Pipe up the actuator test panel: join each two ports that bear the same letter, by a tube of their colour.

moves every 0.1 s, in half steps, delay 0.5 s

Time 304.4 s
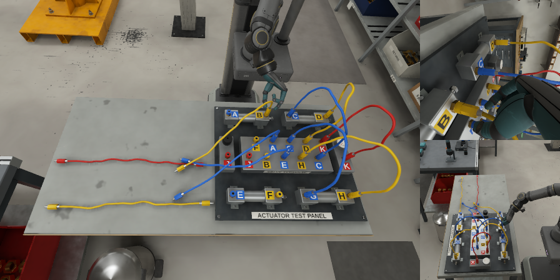C563 R563635355484574435597500476013t513521604i513557605m506537562e566565457

R439420480504536498500
R439432474502534500500
R449448476502530500500
R461460479500524500500
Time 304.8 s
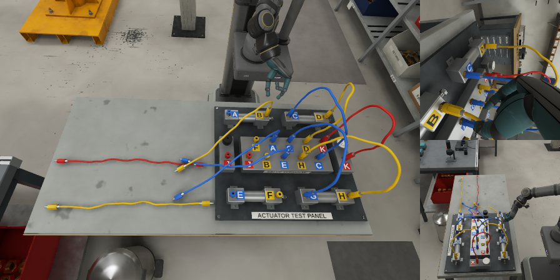C563 R561622361480576438595500470012t513522604i513557605m506537562e571565466

R473476485500518500500
hold
R496496496
hold
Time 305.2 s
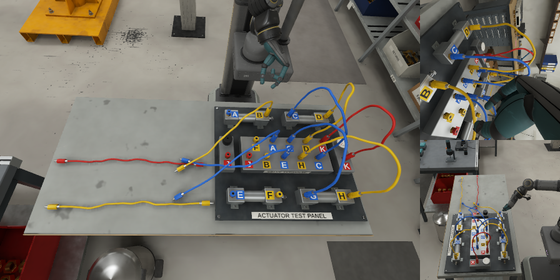C563 R551609358469577445587500451012t513522604i513557605m506537562e572565466

hold
hold
B505498500
B517494500
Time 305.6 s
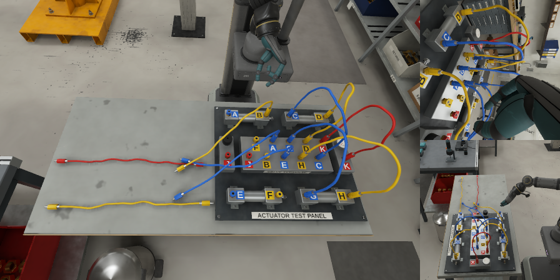C563 R547606356464577447583500444012t513522604i513557605m506537562e571565465

B531489500
B544485500
B552482499
B555481499
B552481500
